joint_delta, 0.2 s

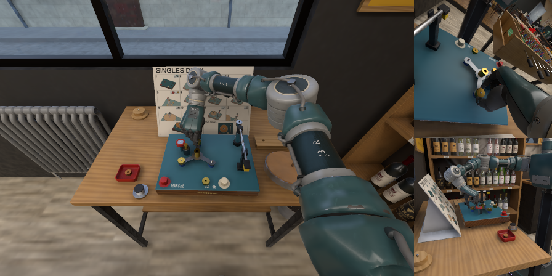R joints 94 23 -109 55 -45 98 60, 567 -103 882, -1 -1 -100, -86 51 0, 12, tips 14 28 124, 15 64 126, 6 45 62, -10 43 56, -21 41 51. Torso joints 621. Base. Camera 133 -24 1344, 67 -18 -72, -26 -97 0

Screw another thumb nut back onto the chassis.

R496447492455445588331501t500498500i500501500m500500500r500499500l500500500 B500500500
